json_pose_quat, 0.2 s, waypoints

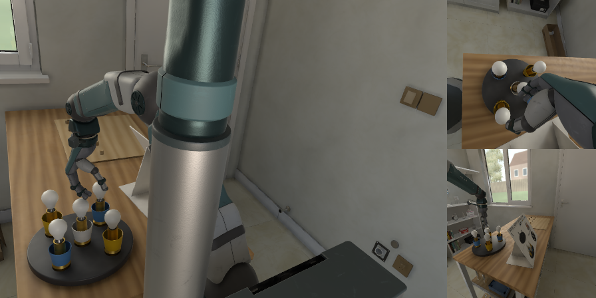R 567 84 233, -45 -40 -80, 60 53 -60, 57, tips 15 11 125, 21 82 125, 4 83 125. Base. Camera -235 280 796, 71 -55 -44, -55 -82 14
{"arm": {"position": [0.567, 0.084, 0.233], "rotation": [0.131, -0.391, -0.864, 0.289], "gripper": 0.057, "thumb": [0.015, 0.011, 0.125], "index": [0.021, 0.082, 0.125], "middle": [0.004, 0.083, 0.125]}, "base": [0.000, 0.000, 0.000]}

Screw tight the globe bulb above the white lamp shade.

{"arm": {"position": [0.571, 0.089, 0.235], "rotation": [0.059, -0.175, -0.932, 0.312]}}
